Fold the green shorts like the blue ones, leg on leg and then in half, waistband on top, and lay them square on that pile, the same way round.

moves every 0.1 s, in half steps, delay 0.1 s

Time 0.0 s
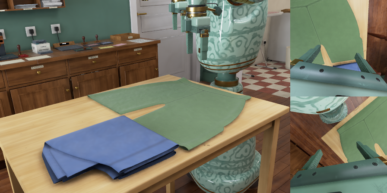C520 R539538587500600500521500402110e501491647 L541548483499600500521500402110e612493470

hold
B499502500
B497506500
L502500499 B494512500
B491518500
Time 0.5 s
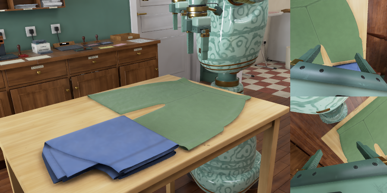C520 R541538584500600500521500402110e503491645 L543548481500600500521500402110e614493468

B488524500
B486528500
B484532500
R502498501 B482535500
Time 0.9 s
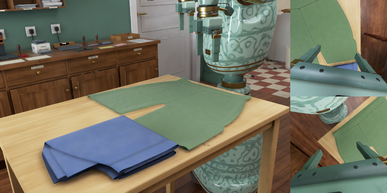C520 R548538575500600500521500402110e510491635 L550548471500600500521500402110e622493458

B481538500
B480539501
B480539501
B481538500
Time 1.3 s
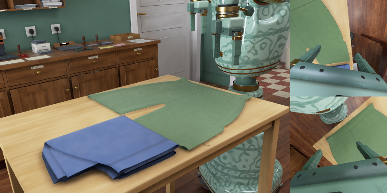C520 R562538559500600500521500402110e522491621 L564548455499600500521500402110e633493444

B482537500
R500500500 B483534500
B485530500
B487526500
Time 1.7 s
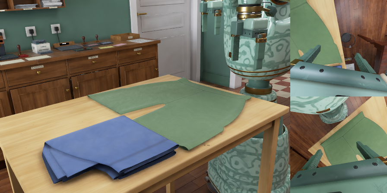C520 R571538546500600500521500402110e532491608 L573548443499600500521500402110e643493431

B490521500
L499498502 B492515500
B495509500
hold
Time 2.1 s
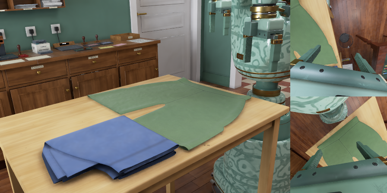C520 R575538542500600500521500402110e537491602 L577548438499600500521500402110e648493425

hold
hold
hold
hold
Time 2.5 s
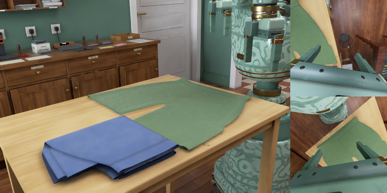C520 R575538542500600500521500402110e537491602 L577548438500600500521500402110e648493425

R502512491500494500494 L482508497500492500494e477592500
R499524482500490500500 L459518495500486500500
R497530474500488500493 L444528493500482500489
R496534470500484500500 L435530491498480501500
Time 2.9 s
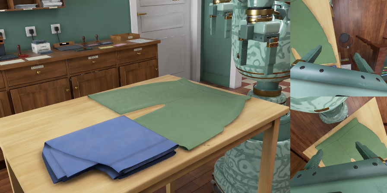C520 R575543538500600500527500404097e538493600 L570551437500600501529501404097e640512426

R498538469500482500494 L429532493498476501494
R499542467498482501500 L425532492500474500500
R499542465498482501494 L425534492500474500494e424546525
R499542465498480501500 L426534489498474501500e426544531
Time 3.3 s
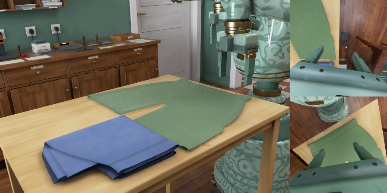C520 R574551531500600500540500408085e539496594 L555558435500600501545500411085e624522430

R501542466500480500491 L429536491498476501491
R509550466500476500500 L435538491498476501500
R517558464498472501491 L442542493499476502491
R523560463498468501500e521540463 L446542494499476502500
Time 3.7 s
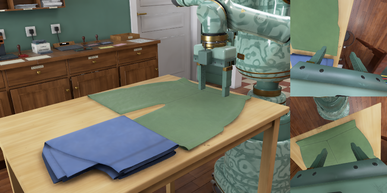C520 R576562524500600500555500417067e542501587 L541566434501600500560500420067e611529437

R525560464498468501491 L446542494499476502491
R525562464500468500500 L446544494499476502500
R524560466500472500500 L449544496499476502500
R527554476498480501500 L462546496498482501500
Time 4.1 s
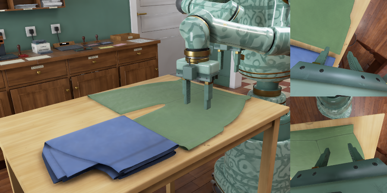C520 R581575516500600501573500431058e548508579 L530576433500600500573500432058e600533445

R530550488498488501500 L472548497498490501500
R533548491498492501500 L479550498499492502500
R529542492498494501500 L482544497499494502500
R519526495 L491528496
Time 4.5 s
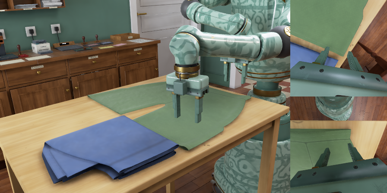C520 R587586513500600500578500437058e552514575 L524586432500600500577500437058e595534450

hold
R502500501500500500500
hold
L500500500500498500500
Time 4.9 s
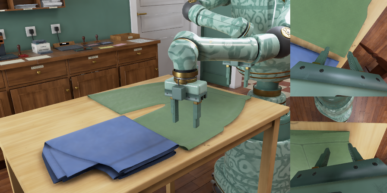C520 R588587513500600500578500437058e553515574 L524587432500600499577500437058e594534450

hold
R501508502 L500508500
R501524502 L499524498
R502536499 L499536498
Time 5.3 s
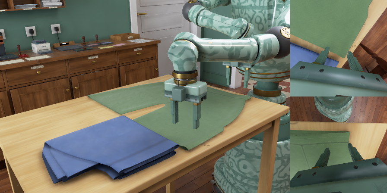C520 R588590513500600500578500437058e553516574 L524590431500600500578500437058e594535451

R502538499e510530499 L499538498502500501500
R500536500e511528501 L499536498
R500534500e511524501 L500534500
R500524500 L501524502
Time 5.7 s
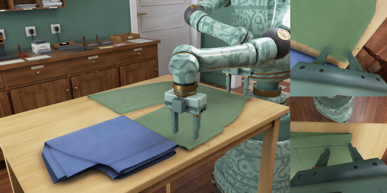C520 R588598513500600500578500437058e555522574 L523598431500600501578501437058e592536453

hold
hold
R502498501
hold
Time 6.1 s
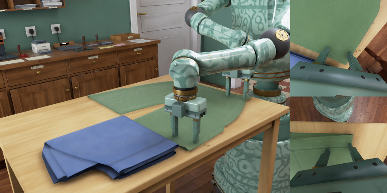C520 R588598513500600500578500437058e556523574 L524599431500600501578501437058e592536454

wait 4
R500500500
R500502500 L501500502
R500504500 L501502502
R502504501 L500504500
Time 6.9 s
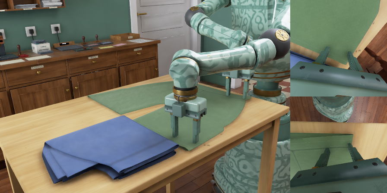C520 R588599513500600500578500437058e556523574 L524599431500600501578501437058e592536454

R502504501 L502506499
R500504500 L500506500
R500504500 L502506499
R500506500 L502506501
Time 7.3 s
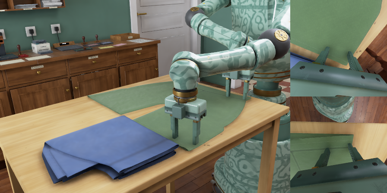C520 R588600513500600500578500437058e556523574 L524600431499600501578501437058e592536454

hold
R500502500
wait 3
R500502500
R500504500
hold
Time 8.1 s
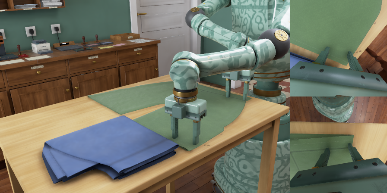C520 R588601513500600500578500437058e556524574 L524600431499600500578501437058e592536454

hold
R500504500
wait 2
R500504500500500500495 L500506500499500498495
R499504502 L501506502
R497504503500500500495 L499504502500500500495
R495504504 L497504503
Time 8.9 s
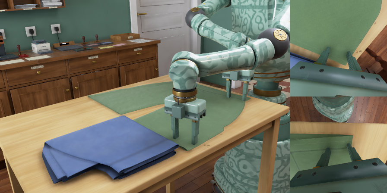C520 R588601514500600500578500437048e556524575 L523600432499600500578501437048e592536454

R495504504502500499496 L497506503500500500496
R493504506 L495506505
R495504505501500502495 L495504505500500500495
R495506504 L495504505
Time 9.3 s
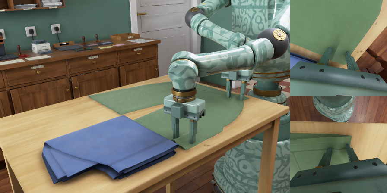C520 R587601514500600500578500437040e556524575 L523600432499600500578501437040e591536455

R495506504500500500495 L495504505500500500495
R493504506 L495504505
R493504506500500500496 L495506505500500500496
R493504506 L495506505
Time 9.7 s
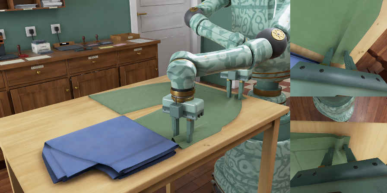C520 R586601515500600499578500437031e555523576 L522600433499600500578500437031e590536456

R493506506502500501495 L495504505500498500495
R493506506
R495504505500502500496 L497506503500500500496
R493504506 L495506504
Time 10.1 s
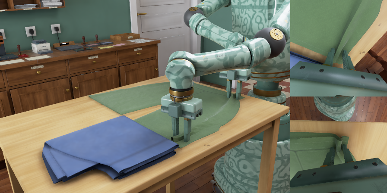C520 R585601516500600500578500437022e554523577 L521600433499600500578501438022e589536456

R493506506500500500495 L495504505500500500495
L495506505
R495506505502500501495 L495506505500500500495
R493504506 L495506505
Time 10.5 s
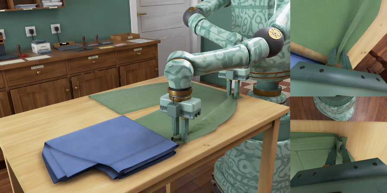C520 R584601516500600500578500437013e554523577 L520600434499600500578501438013e588535457

R493506506500500500494 L495504505499500498494
R493506506500500500494 L493504506502500499494
R493504506 L495506505
L497506503500500500500
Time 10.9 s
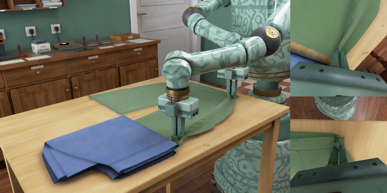C520 R583601517500600500578500437006e553523578 L519600435500600501578501438004e587534458

R497506503 L499504502
hold
hold
hold
R499496502500498500500 L499490502498500501500
